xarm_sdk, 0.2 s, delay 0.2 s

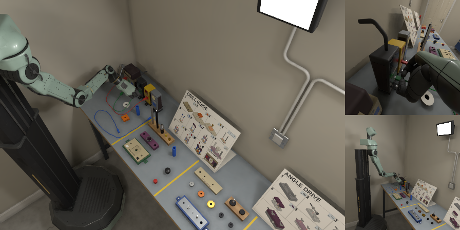R 417 489 57, 35 30 -89, 69 -72 3, 1, tips 22 41 129, 25 68 132, 8 54 76, -14 52 68. Base. Camera 741 -776 1379, -4 63 -77, 100 6 0
arm.set_servo_cartesian([417.1, 489.4, 56.9, 178.1, -27.7, 44.6])
arm.set_gripper_position(6)
arm.move_thumb(22.2, 40.9, 129.3)
arm.move_index(24.6, 68.0, 132.0)
arm.move_middle(7.9, 53.6, 75.5)
arm.move_ring(-13.6, 51.6, 67.6)
base.move(0.0, 0.0, 0.0)

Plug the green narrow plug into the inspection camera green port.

arm.set_servo_cartesian([419.9, 495.2, 58.3, 178.2, -27.8, 44.7])
arm.set_gripper_position(0)
arm.move_thumb(25.7, 61.7, 117.1)
arm.move_index(28.7, 47.2, 118.6)
arm.move_middle(7.9, 53.6, 75.3)
arm.move_ring(-13.6, 51.6, 67.0)
base.move(-0.1, 0.0, 0.0)
